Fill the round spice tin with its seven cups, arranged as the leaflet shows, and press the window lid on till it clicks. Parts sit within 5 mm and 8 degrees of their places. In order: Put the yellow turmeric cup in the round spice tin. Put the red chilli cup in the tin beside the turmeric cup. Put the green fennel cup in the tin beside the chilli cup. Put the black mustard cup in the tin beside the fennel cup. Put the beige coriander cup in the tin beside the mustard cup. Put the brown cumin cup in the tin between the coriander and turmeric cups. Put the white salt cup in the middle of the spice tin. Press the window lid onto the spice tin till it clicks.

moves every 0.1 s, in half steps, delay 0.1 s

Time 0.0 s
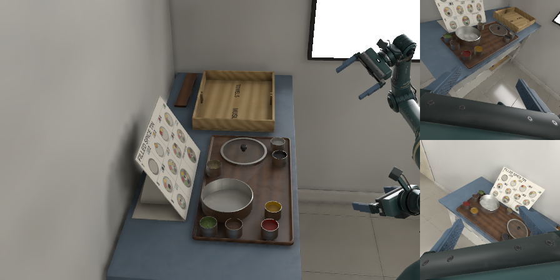C535 R609707623417548471449457574110e673747669 L607741523457554572585499552110e632761428

hold
B504499500
B514497501
B528495501
B541493502
B552491502
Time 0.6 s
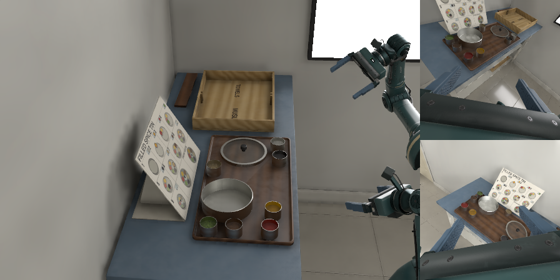C535 R604706624417547471449457574110e668747670 L603741523456554572585499552110e627761428

B560489503
B564488503
B563488503
B560489503
B553490503
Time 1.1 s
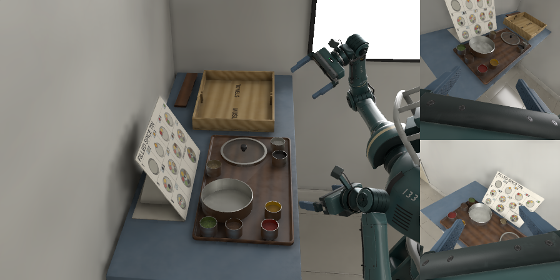C535 R568707626418548470448457574110e636747672 L568741526456554571585499553110e597761431

B543492502
B531494501
B517497501
hold
hold
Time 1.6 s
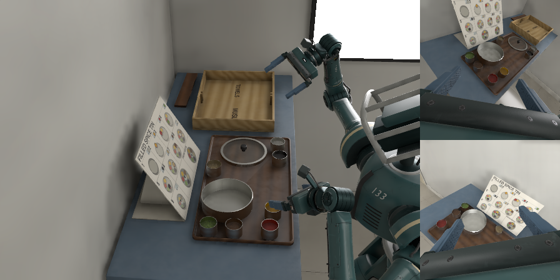C535 R550707628418548469447457573110e614747674 L550741527456554571584499554110e577761432

hold
hold
hold
hold
hold
R499526492500500498460 L496500480498500498500
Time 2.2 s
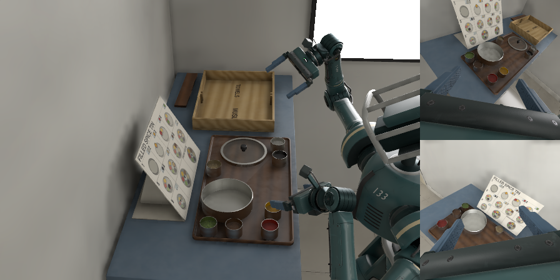C535 R551707627418548469448457573110e615747674 L552741527455554571584499554110e578761432

R496556484502500498460 L491502457496502498500
R493584475502500496460 L485502433492502497500
R493598469502500496460 L484504423491502495500
R494608466501500494460 L487502431492502497500
R493610469503500494460 L491502451494502497500
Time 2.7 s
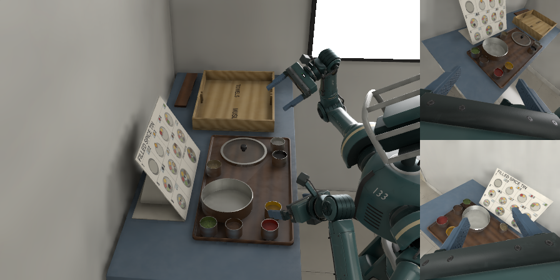C535 R550722623419550470447457573079e608761672 L549741515458559569585500553110e584762426

R484610478503500492460 L493500475
R470610485503500490460e517584472
R461610488506500483466e539554486
R454608485508500479500e536528494 L502500500
R455606471510500477500e518506502
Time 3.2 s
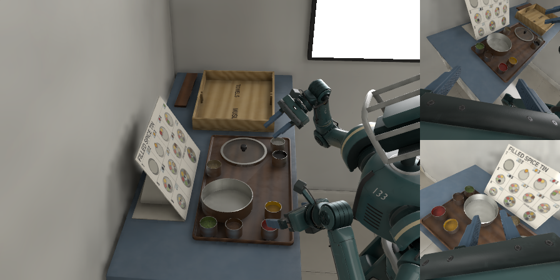C535 R544750617423557471443460572034e608783665 L548741509459561568586500552110e588762423

R459604458510500477500e507482511
R476586448511500475500e488458519
R492568445511498473500e468436522
R506552445511498471500e449440512
R519548448511500471500e433472491
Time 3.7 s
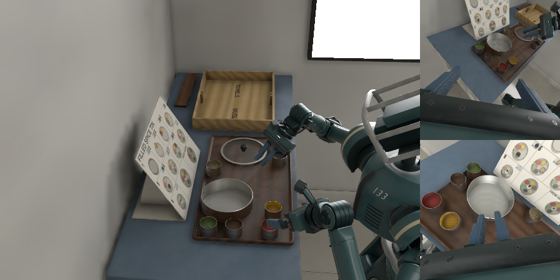C535 R537774606438575476434467568018e608777668 L548741509459561568586500552110e588762423

R528540447511500469500e419498473
R541534447511500467500e418498467
R545526453512500464500e420488464
R536520462514500464500e421488460 L500500500
R521514468514498464500e425488456
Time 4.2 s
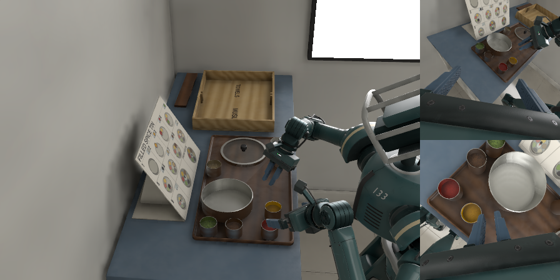C535 R544784594459590484428478566018e588773662 L548741509459561568586500552110e588762423

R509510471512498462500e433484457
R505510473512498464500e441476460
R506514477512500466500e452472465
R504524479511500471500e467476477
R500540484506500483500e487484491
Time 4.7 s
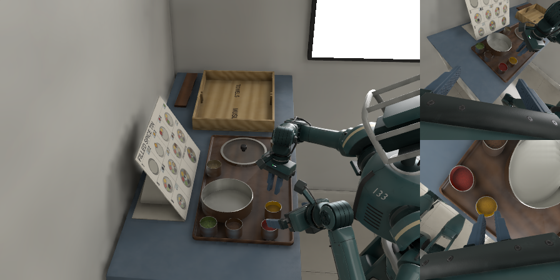C535 R548788586492600497422496563018e572768651 L548741509459561568586500552110e588762423

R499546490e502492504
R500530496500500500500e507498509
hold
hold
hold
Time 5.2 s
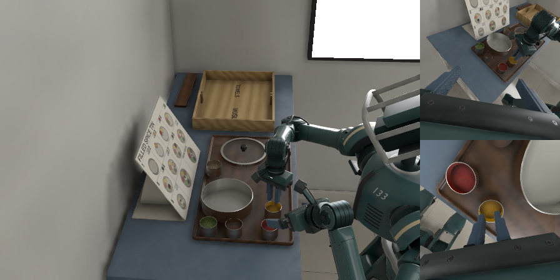C535 R549795584500600500422500563018e571766651 L548741509459561568586500552110e588762423

hold
hold
R496504523e518488522
R495506545e537474540
R494508555500498500500e545466547
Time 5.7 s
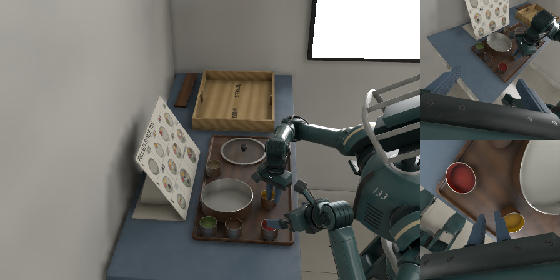C535 R548796585500600500422500563018e572765652 L548741508459561568586500552110e588762423

R497508549e540472536
R497504528e524482522
hold
R498500502
hold
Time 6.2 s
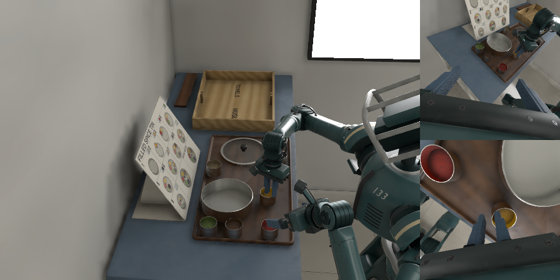C535 R547797594500600500422500562018e580759660 L548741509459561568586500552110e588762423

R500500504
R498500518
R494498537
R493498545
R494498541
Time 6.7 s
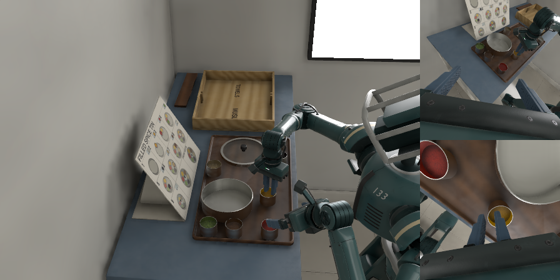C535 R547797598500600500422500562018e583758662 L548741508459561568586500552110e588762423

R497500525
hold
hold
hold
R500516500500500498500
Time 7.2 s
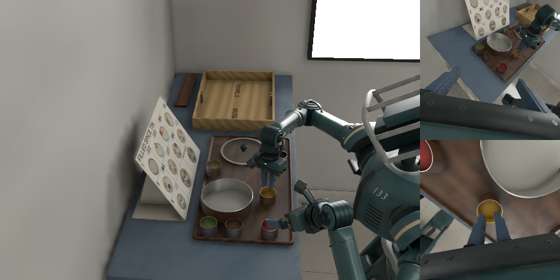C535 R546797604500600500422500562018e587757665 L548741509459561568586500552110e588762423

R500532500
R500542500
R500538500
R500528500
R500516500500502500516
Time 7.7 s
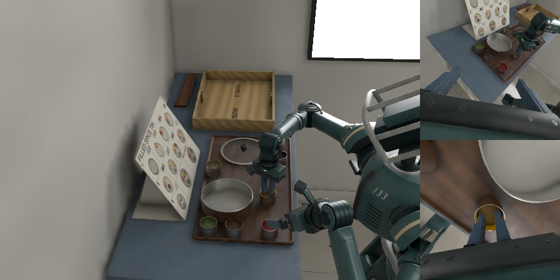C535 R546804604501600500422501562018e588759665 L548741509459561568586500552110e588762423

hold
hold
hold
hold
hold
R500474500
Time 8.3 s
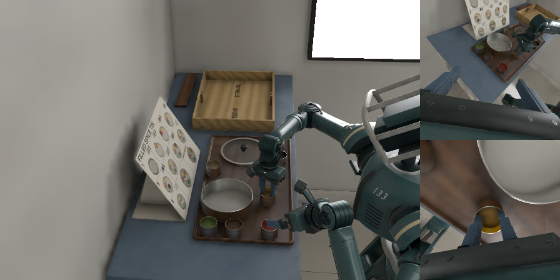C535 R546806604501600500422501563032e588760665 L548741509459561568586500552110e588762423

R498448500
R492422499
R480414498
R447434496e455482475
R417466493e444480464
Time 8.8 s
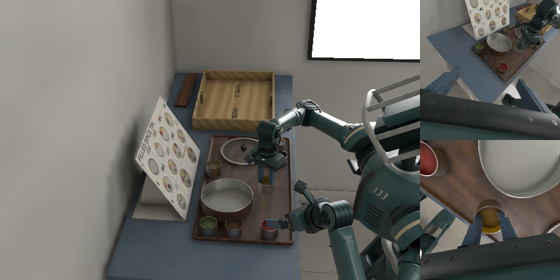C535 R543790604501600500422501563032e585757663 L548741509459561568586500552110e588762423

R399490493e446476464
R395496493e447476459
R395500495
R395502495
R395508495
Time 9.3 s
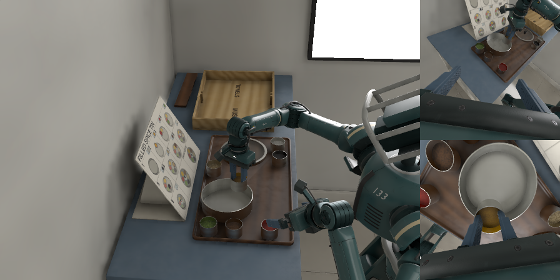C535 R517788602501600500422501563032e570752653 L548741509459561568586500552110e588762423

R399510493
R419512495
R441514496
R468510499
hold
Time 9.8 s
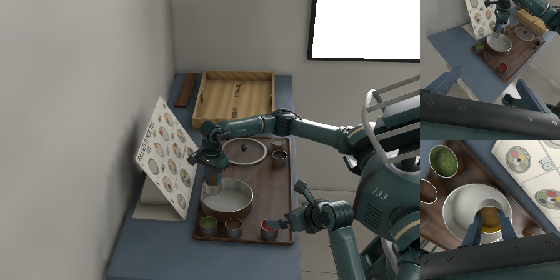C535 R497790600501600500422501563032e559751639 L548741509459561568585500552110e588762423

hold
hold
R498506500
R496512498
R496528498
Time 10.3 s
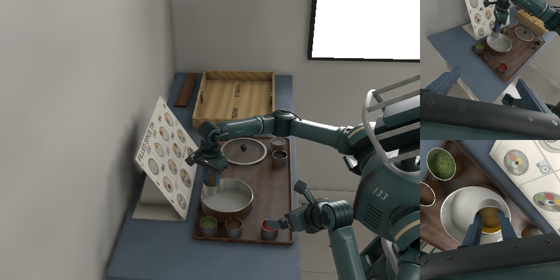C535 R495791600501600500422501563032e558751638 L548741509459561568586500552110e588762423

R498542498
R496554500
R494554501
R492544501
R494532501
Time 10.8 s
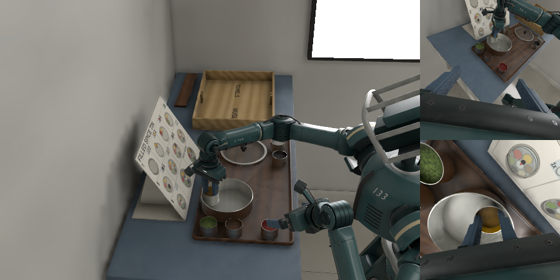C535 R494803600501600500422501563032e558756637 L548741509459561568586500552110e588762423

R496516500500500502500
R498508500
hold
hold
R498502500500500500490
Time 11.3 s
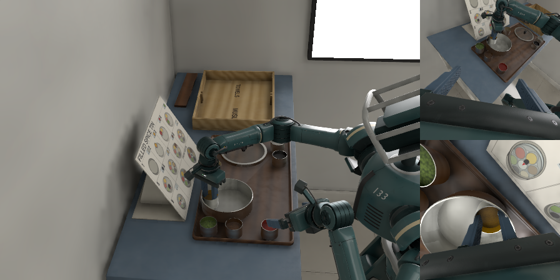C535 R493806600500600500422500563032e558757637 L548741509459561568586500552110e588762423

R498502500500500500490
R500502500500500500493
hold
hold
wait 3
R500472500
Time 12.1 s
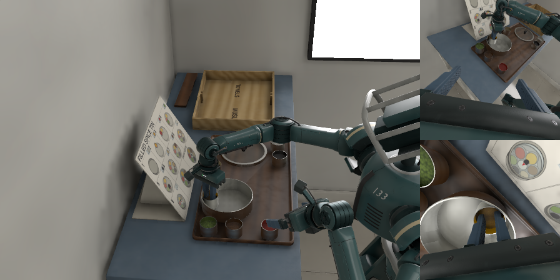C535 R493806600500600500422500563019e558757637 L548741509459561568586500552110e588762423

R506446495
R530438477
R560454455
R580474439
R587490434
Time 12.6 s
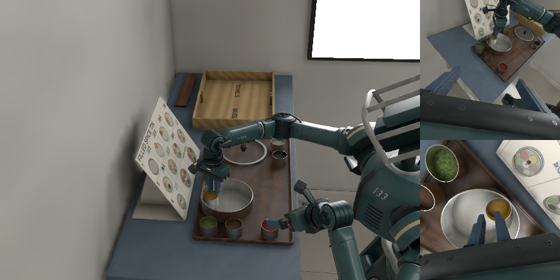C535 R499796596500600500422500563019e559754639 L548741509459561568586500552110e588762423

R591500430
R591502430
R593502430
R593504428e493494491
R591508428e488482485
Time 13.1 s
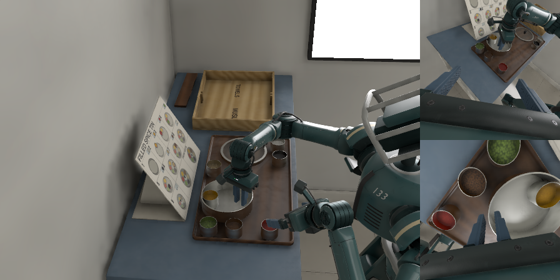C535 R520794580500600500422499563019e561756641 L548741509459561568586500552110e588762423

R587512432e486490479
R572512444e486502477
R554512458
R530508477
hold
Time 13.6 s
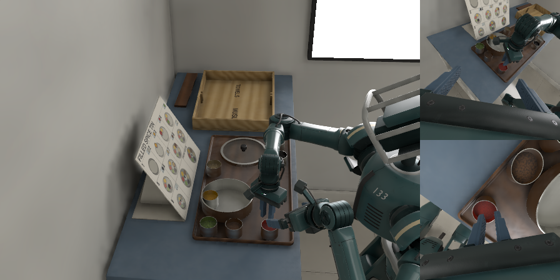C535 R543797563500600500422500563019e557754636 L548741509459561568586500552110e588762423

R500500500
hold
R498502500
R498516500
R498532500
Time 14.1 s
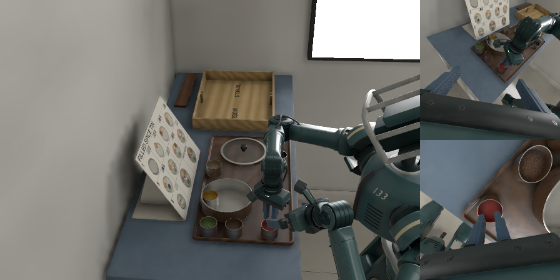C535 R544797562500600500422500563019e557755635 L548741509459561568586500552110e588762423

R500540500
R500538500
R500526500
R500516500500500500515
hold
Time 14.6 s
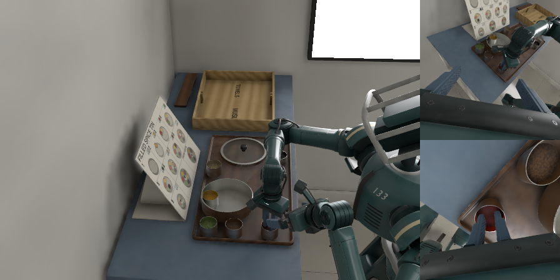C535 R544805562501600500422500563019e558759636 L548741509459561568586500552110e588762423

hold
hold
hold
hold
R500476500
R498450500
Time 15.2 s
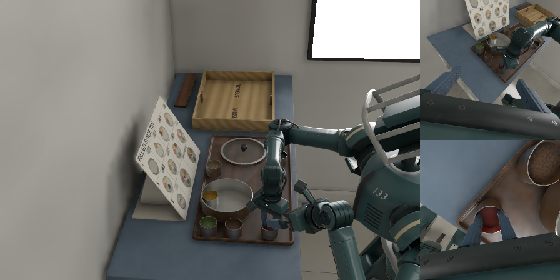C535 R544806562501600500422500563031e558759636 L548741509459561568586500552110e588762423

R494424503
R487416507e496446500
R460434524e505442512 Le500500500
R432462541e510464517
R415486551e512488521
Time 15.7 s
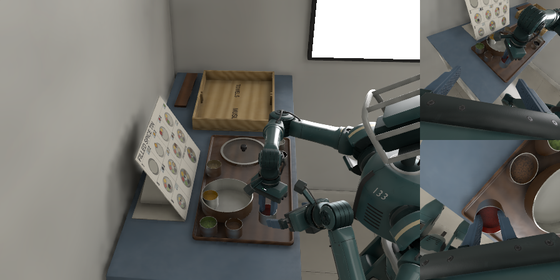C535 R540790564500600500422500563031e557749636 L548741508459561568586500552110e588762423

R411496554
R411500554
R413500554
R413504552
R417510549
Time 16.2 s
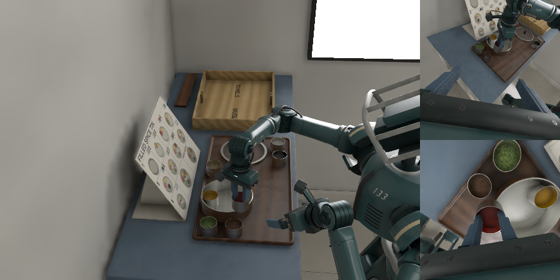C535 R520788577501600500422501563031e559747639 L548741509459561568586500552110e588762423

R432514539
R453514527
R475508515
hold
hold
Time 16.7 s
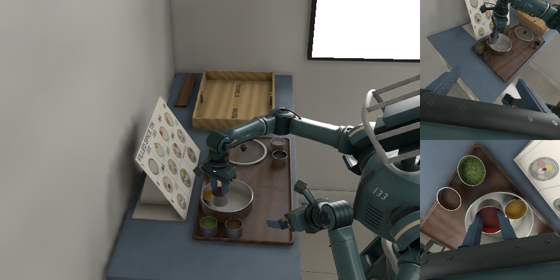C535 R502791587501600500422501563031e557748636 L548741509459561568586500552110e588762423

hold
hold
R500504498
R500512498
R500528500
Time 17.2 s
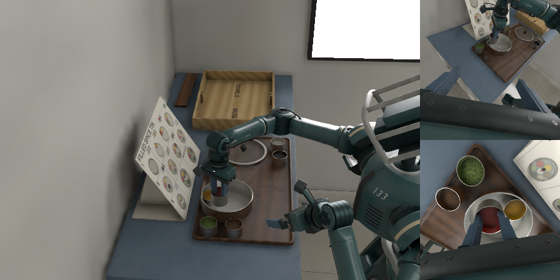C535 R502791587500600500422500563031e557748636 L548741509459561568586500552110e588762423

R500540500
R496550500
R492552499
R490544499
R490530499
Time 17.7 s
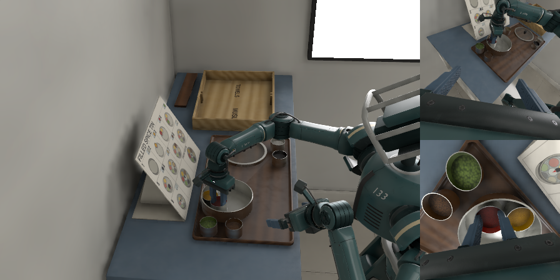C535 R501801587501600500422500563031e557752636 L548741509459561568586500552110e588762423

R494516501
hold
R500502500
R500500498500500500490
R500500500500500500490
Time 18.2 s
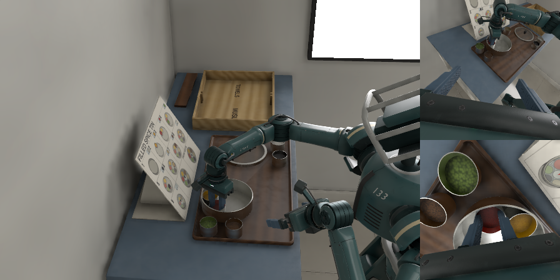C535 R500806587500600500422500563031e557754635 L548741509459561568586500552110e588762423

R500500500500500500490
R500500500500500500496
hold
hold
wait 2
R500478500
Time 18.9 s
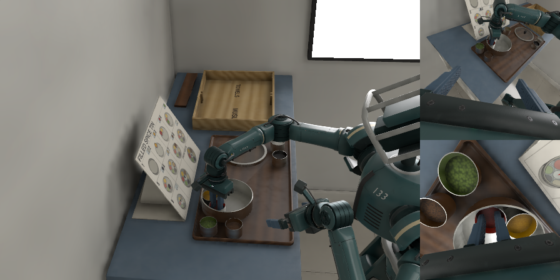C535 R500806587500600500422500563018e557754635 L548741509459561568586500552110e588762423

R500454496
R491442473
R480448448
R472472425
R469496419
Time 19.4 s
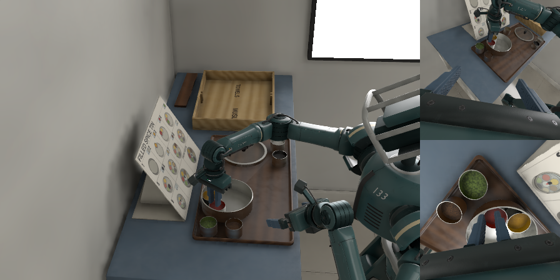C535 R497795580500600500422500563018e554750630 L548741509459561568586500552110e588762423

R474512430
R481514450
R491512473
hold
hold
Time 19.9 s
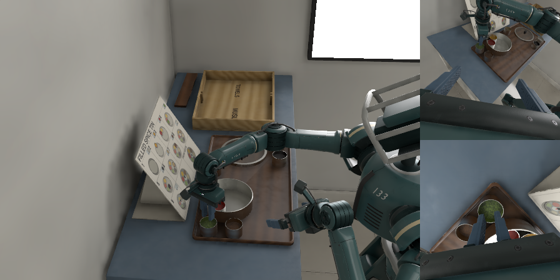C535 R492797566501600501422500563018e549749615 L548741509459561568586500552110e588762423

hold
hold
R498516500
R498532502
R498542502
R498538500
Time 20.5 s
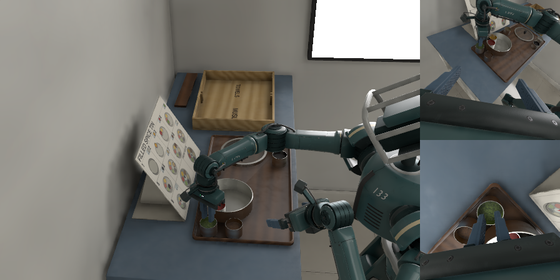C535 R492800566500600500422500563018e549751615 L548741509459561568586500552110e588762423

R500526500
R500516500500502500516
hold
hold
hold
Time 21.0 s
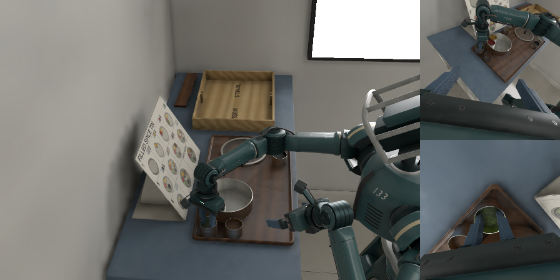C535 R492806566501600500423500564030e549754615 L548741509459561568586500552110e588762423

hold
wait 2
R500472500
R502444502
R509416507
R522412518
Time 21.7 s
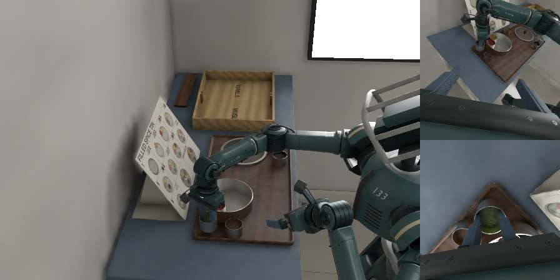C535 R492799567500600501423500564031e549751615 L548741509459561568586500552110e588762423

R547436541
R571472561
R580498574
R580506572
R566512557
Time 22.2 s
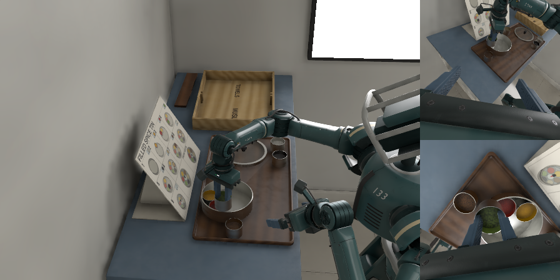C535 R507789580500600501423500564031e555747632 L548741509459561568586500552110e588762423

R549514541
R526512521
hold
hold
R500500500
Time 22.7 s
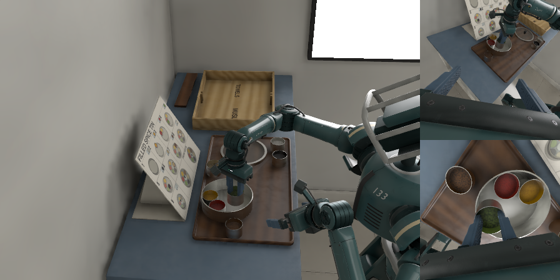C535 R516791587500600500423500564031e563749644 L548741509459561568586500552110e588762423

hold
R502504500498498500500
R502508500
R500522500
R500538500
R498550498
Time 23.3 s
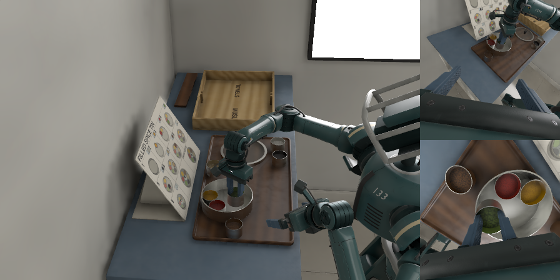C535 R516793587500600499422501563031e563750645 L548741509459561568586500552110e588762423

R495552494
R495546490
R497536490
R497520492
R498510498
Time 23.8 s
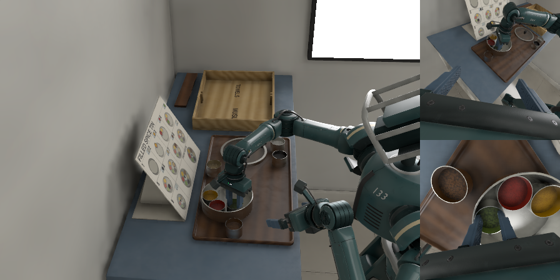C535 R515805586501600499422501563031e563755644 L548741509459561568586500552110e588762423

hold
R500502500500500500490
R500502500500500500490
R500500498500500500491
hold
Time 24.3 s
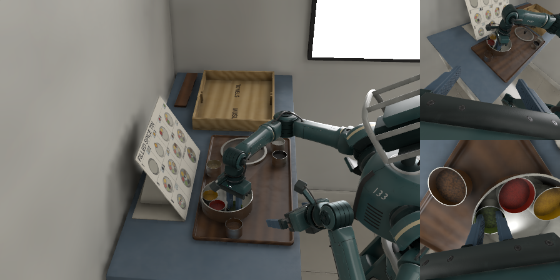C535 R515806585500600500422501563021e562756643 L548741509459561568586500552110e588762423

hold
hold
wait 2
R500472502e498480500
R505446508
R522440534
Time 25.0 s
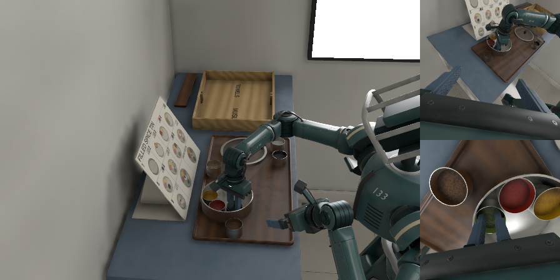C535 R515804585501600500422501563019e562754643 L548741509459561568586500552110e588762423

R541454566
R556474589
R561490596
R563500600
R561502600
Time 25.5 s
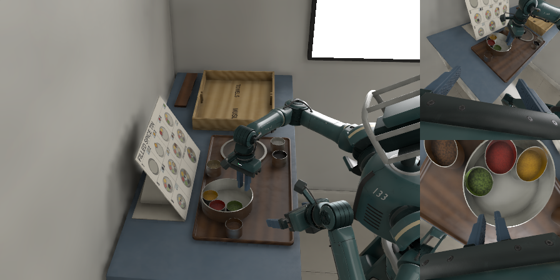C535 R525794602500600500422500563019e575750657 L548741509459561568586500552110e588762423

R561502600
R563500600
R563500600
R561500600
R561504600
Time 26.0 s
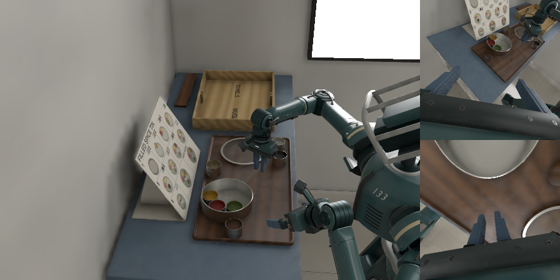C535 R540794625500600499422500563019e602750671 L548741509459561568586500552110e588762423

R561506600
R561508600
R558510594
R551510579
R536508558e552500496
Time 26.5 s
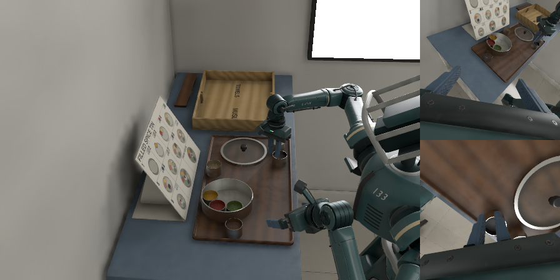C535 R557796653500600499422501563019e629746675 L548741509459561568586500552110e588762423

R520506532502500500500
hold
hold
R500500500
R500502500
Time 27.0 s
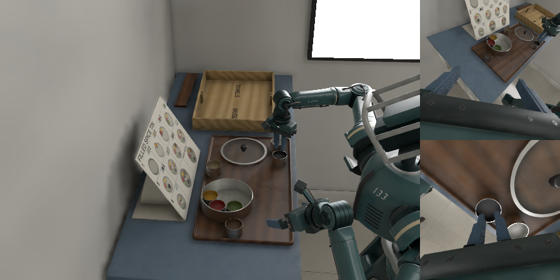C535 R562797661500600500422500563019e636746674 L548741509459561568586500552110e588762423

R500516498
R499532494
R499540494
R500538496
R500528498
